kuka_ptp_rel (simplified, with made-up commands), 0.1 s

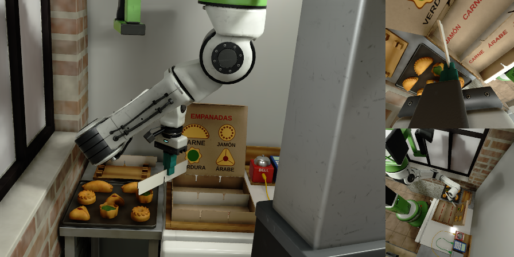R joints -68 50 96 110 -50 -98 13, 695 1 113, 1 0 -100, -82 -57 -1, 2. Torso joints 602. Base. Camera -514 373 696, 89 -32 -33, -32 -95 7

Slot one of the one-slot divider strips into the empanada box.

PTP_REL {A1 2.65, A2 -0.84, A3 0.66, A4 1.35, A5 0.70, A6 -0.65, A7 -10.21}
GRIP(3.4)
